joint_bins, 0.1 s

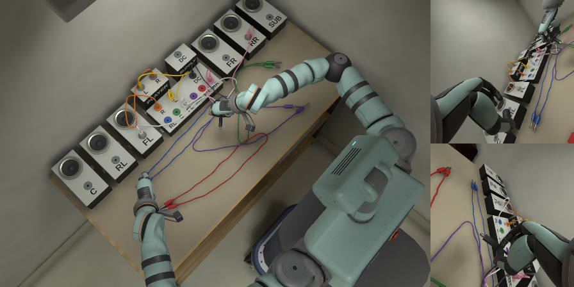R joints 89 44 -63 100 81 -84 62, 583 -28 145, 9 -11 -99, 80 60 0, 0, tips 14 32 90, 16 45 92, 5 38 52. L joints 97 102 -82 113 111 -37 13, 556 315 231, 23 -12 -97, -84 47 -26, 12, tips 14 -22 90, 14 -57 91, 6 -37 62. Torso joints 160. Base. Camera 216 390 1421, 23 -25 -94, -73 -68 0

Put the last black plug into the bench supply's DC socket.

128 134 127 135 123 126 121 0 128 125 130 127 130 130 128 128 128 128 128 128 128 128 128 128 39 128 128 128 128 128 128 128 128 128 128 128 128 128
